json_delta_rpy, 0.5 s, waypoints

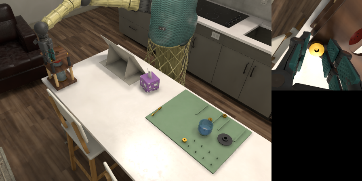R 910 -582 288, -1 0 -100, -100 2 1, 35. Base. Camera 1917 542 1250, -67 -30 -67, -42 91 1

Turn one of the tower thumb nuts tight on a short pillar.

{"arm": {"position": {"x": -0.1, "y": -0.1, "z": 0.0}, "rotation": {"roll": 0.0, "pitch": 0.0, "yaw": -0.1}, "grip": 0.00}}
